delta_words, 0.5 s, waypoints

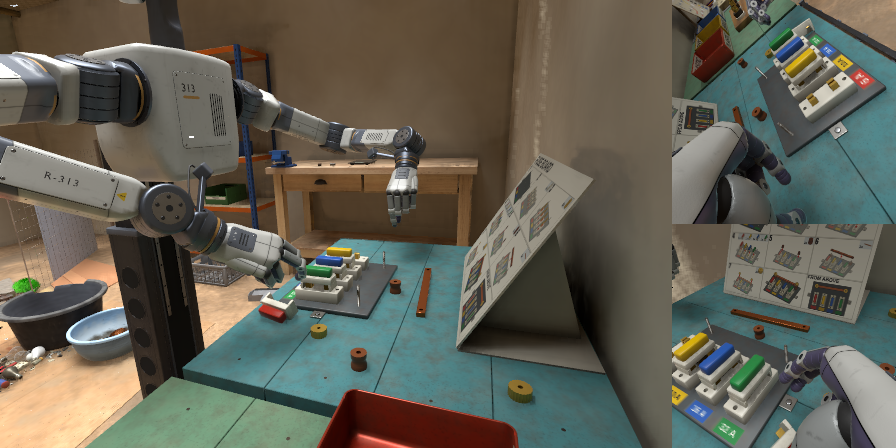R -123 240 614, 10 77 63, 99 -1 -15, 78, tips 15 0 124, 23 93 125, 6 93 126, -10 40 66, -21 39 59. L 150 240 942, 0 100 0, 36 0 93, 13, tips 15 -27 125, 15 -67 125, 6 -43 74, -10 -40 66, -21 -39 60. Base. Camera 1138, -1 25 97, 100 5 0

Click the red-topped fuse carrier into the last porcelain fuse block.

R left 31 down 48 near 24 tipaway 15 cw 29 tipright 6 close 1t500500500i500500500r500501499l500500500 L right 0 close 1t500500500i500500500m500500499r500500499l500500500 B500500500
